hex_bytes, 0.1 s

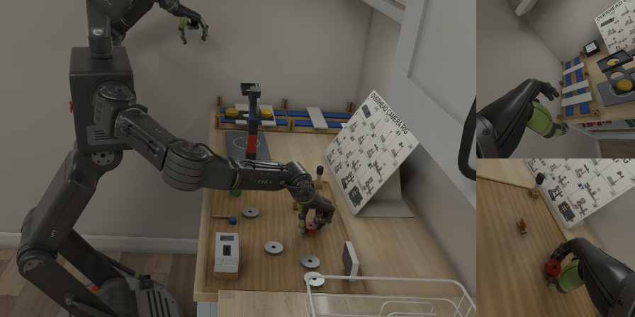R 245 758 1069, -1 100 0, 81 1 59, 36, tips 15 21 125, 24 72 126, 6 72 125, -10 40 65, -21 39 59. L -146 419 1788, 16 99 7, -92 17 -35, 60, tips 15 -10 124, 24 -84 126, 6 -85 126, -10 -40 66, -21 -39 59. Base. Camera 1667, 3 46 89, 100 -5 0

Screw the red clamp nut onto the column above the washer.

7FF7FF7A9800800800C9F8008008007FD7E57FC8007EA7FE8008007EB8058007ED80080080080080080061A800800800800800800800800800800800800800800800800800800
